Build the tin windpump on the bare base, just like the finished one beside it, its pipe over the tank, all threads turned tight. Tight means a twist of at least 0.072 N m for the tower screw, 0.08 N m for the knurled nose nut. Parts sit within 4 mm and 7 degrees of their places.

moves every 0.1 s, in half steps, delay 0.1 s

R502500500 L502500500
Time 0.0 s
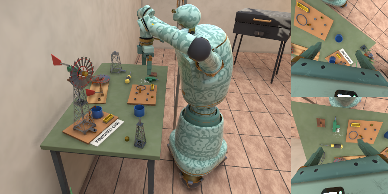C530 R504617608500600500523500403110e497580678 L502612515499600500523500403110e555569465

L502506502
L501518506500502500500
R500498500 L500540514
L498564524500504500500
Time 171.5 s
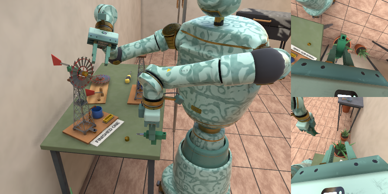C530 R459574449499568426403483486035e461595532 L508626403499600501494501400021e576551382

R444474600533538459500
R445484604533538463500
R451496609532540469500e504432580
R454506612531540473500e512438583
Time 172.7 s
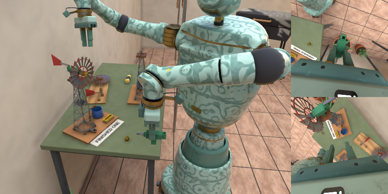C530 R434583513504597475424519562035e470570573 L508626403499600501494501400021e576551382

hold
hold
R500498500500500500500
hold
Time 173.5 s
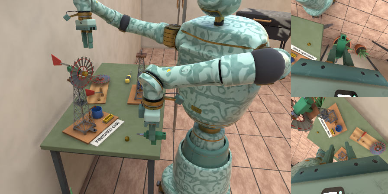C530 R431589524504598483432515572035e473571579 L508626403499600501494501400021e576551382

R487562599519528497500
R488564595518526499500
R490566594516526499500
R490568594514526498500
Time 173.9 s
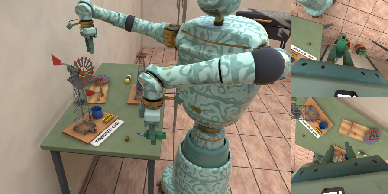C530 R428603544504600495448507585035e481573588 L508626403499600501494501400021e576551382

R492570594512524500500
R493572590508522501500
R495572586504522503500
R496574584502522502500
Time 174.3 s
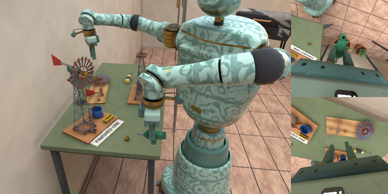C530 R426619562504600500463502593035e489573595 L508626403499600501494501400021e576551382

R496576584502522502500
R496578584502520502500e520512516
R496578583502518502500e516514511
R499580579500516502500e511514508
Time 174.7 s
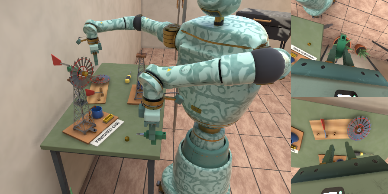C530 R424635580503600500477501597035e493575598 L508626403499600501494501400021e576551382

R501582579500516502500
R499580579499514504500
R499578575501512504500
R498574569502510502500
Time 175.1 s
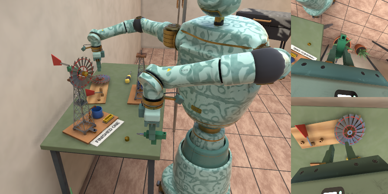C530 R424653596502600499488501599035e493577598 L508626403499600501494501400021e576551382

R499558555500508502500
R497538538500506502500
R499520520
hold
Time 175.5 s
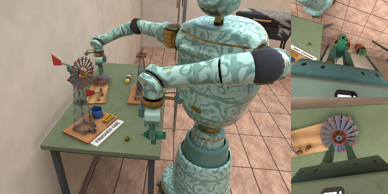C530 R424663605501600499493501600035e489579595 L508626403499600501494501400021e576551382

R500500500
R500500500
hold
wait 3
R498502500
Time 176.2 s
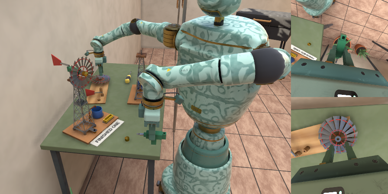C530 R424663605501600499493501600035e489579595 L508626403499600501494501400021e576551382

R494508499500500502500
R490518496
R489524496
R489526496500500502500
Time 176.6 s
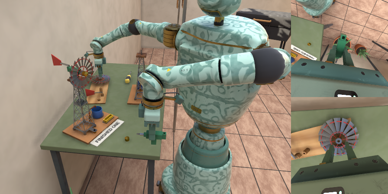C530 R422667604501600499493501600035e485579592 L508626403499600501494501400021e576551382

R492524499
R496516501
R498510502
hold
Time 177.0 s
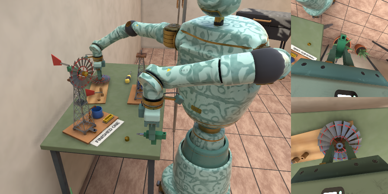C530 R420671604500600499493501600035e482580589 L508626403499600501494501400021e576551382

hold
hold
R502498500500500500465
hold
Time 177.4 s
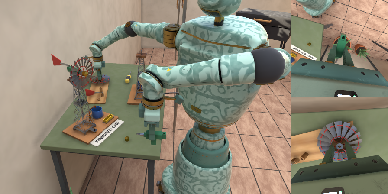C530 R420671604500600499493501600021e482580589 L508626403499600501494501400021e576551382

hold
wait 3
R500492500 L500504502503502505500
R500484500 L498510502506504513500
R503470494500498500500 L491518505510506524500
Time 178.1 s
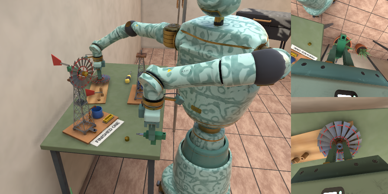C530 R420669604500600499493501600021e483580589 L508627404495600503492502400021e578553380

R506458487500496500500e526484525 L483524505515510533500e522520477
R512452468500490500500e533480530 L474524510519514542500e543556461
R517452448498482500500 L465518512520516548500
R523452427500472500500 L459516515518516550500
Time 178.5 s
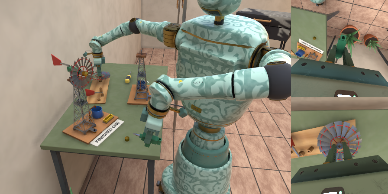C530 R423660598500600499485501599021e490576596 L502632406470594516481511402021e586563373

R528454409500466500500 L452504520515516551500
R533458404498464500500 L451498528515516551500
R537456405498462498500 L450492532515514551500
R539456403498460498500e513496508 L453486539513512553500
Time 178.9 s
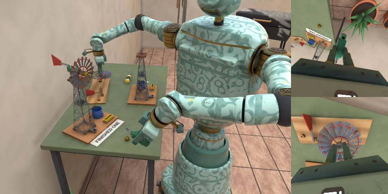C530 R429650579499600499461500592021e496573600 L492632411442575531466512407021e592577370

R541456404498458498500 L459480548513510555500
R543456404498456498500 L468472557511510553500
R545454404498454498500 L477466563512508551500
R547454405498454498500 L490462571514506547500
